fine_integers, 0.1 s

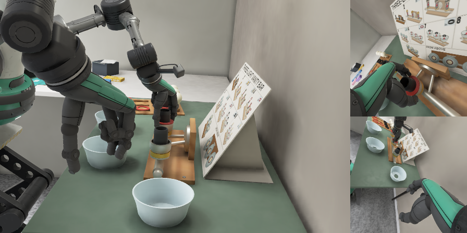R 424 -441 232, 1 -1 -100, 59 81 -1, 62, tips 14 8 124, 23 85 125, 6 85 126, -10 40 66, -22 39 60. L 503 120 110, -1 0 -100, -49 -87 1, 57, tips 16 -9 124, 24 -81 125, 7 -81 126, -10 -43 56, -22 -41 51. Base. Camera 534 -945 457, 0 95 -30, 100 2 6
42388,-44149,23168,9741,29779,-127,6166,1441,836,12444,2340,8481,12535,602,8523,12578,-1006,4048,6581,-2157,3911,5967,50255,11971,10959,30359,-7893,-133,5717,1553,-910,12443,2370,-8133,12541,693,-8121,12552,-1033,-4271,5628,-2204,-4148,5079,0,0,0

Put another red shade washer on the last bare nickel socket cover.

42381,-44141,23180,9741,29776,-128,6182,1452,848,12442,2338,8497,12535,598,8539,12581,-1021,4076,6520,-2062,3939,5989,50257,11965,10976,30359,-7896,-128,6242,1553,-810,12443,2369,-8492,12537,690,-8559,12549,-1033,-4171,6028,-2204,-4048,5479,-9,-18,-1
